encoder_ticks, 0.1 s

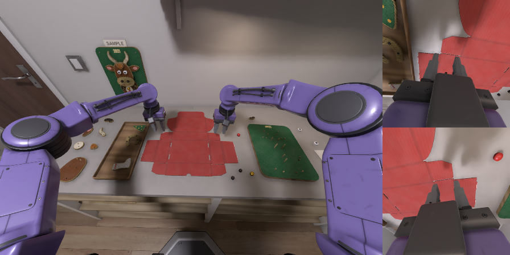R joints 128 10 27 74 -7 -71 45, 597 -149 73, 0 8 -100, -2 -100 -8, 35. L joints 107 29 66 70 -39 -94 63, 612 169 74, -1 -7 -100, -2 -100 7, 35. Torso joints 644. Base. Head 0 45. Camera 132 -1 562, 71 0 -71, 0 -100 0
3505,2163,2354,2895,1973,1239,2554,35,3263,2373,2803,2843,1608,975,2767,35,644,0,0,2048,2048,2561

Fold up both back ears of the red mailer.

3495,2164,2352,2874,1974,1233,2547,35,3263,2374,2803,2844,1608,975,2768,35,644,0,0,2048,2048,2561
